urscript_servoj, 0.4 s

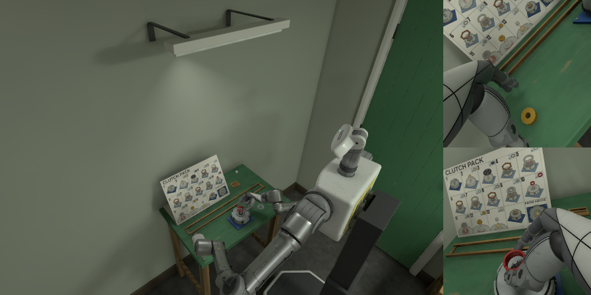R joints 8 10 -55 103 -23 -48 105, 518 102 105, 22 75 -63, 96 -28 -1, 22, tips 14 23 134, 16 74 136, 7 48 67, -11 47 60. L joints 5 67 -41 105 43 -26 18, 523 429 36, 5 -3 -100, -90 42 -5, 104, tips 9 10 133, 26 -111 135, 7 -112 136, -11 -43 71. Torso joints 903. Camera -149 935 1377, 56 -56 -61, -71 -70 -1
servoj([0.1415, 0.1768, -0.9590, 1.7942, -0.3936, -0.8360, 1.8377]) # right
rq_move(201) # right
set_thumb([0.014, 0.023, 0.134]) # right
set_index([0.016, 0.074, 0.136]) # right
set_middle([0.007, 0.048, 0.067]) # right
set_ring([-0.011, 0.047, 0.060]) # right
servoj([0.0953, 1.1724, -0.7142, 1.8300, 0.7583, -0.4557, 0.3115]) # left
rq_move(0) # left
set_thumb([0.009, 0.010, 0.133]) # left
set_index([0.026, -0.111, 0.135]) # left
set_middle([0.007, -0.112, 0.136]) # left
set_ring([-0.011, -0.043, 0.071]) # left
set_torso([0.903])

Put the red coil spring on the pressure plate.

servoj([0.1173, 0.1670, -0.9512, 1.7073, -0.4482, -0.7418, 1.8747]) # right
rq_move(238) # right
set_thumb([0.013, 0.031, 0.132]) # right
set_index([0.017, 0.066, 0.134]) # right
set_middle([0.007, 0.048, 0.068]) # right
set_ring([-0.011, 0.046, 0.060]) # right
servoj([0.0959, 1.1731, -0.7143, 1.8308, 0.7592, -0.4564, 0.3118]) # left
set_index([0.026, -0.112, 0.135]) # left
set_ring([-0.011, -0.044, 0.071]) # left
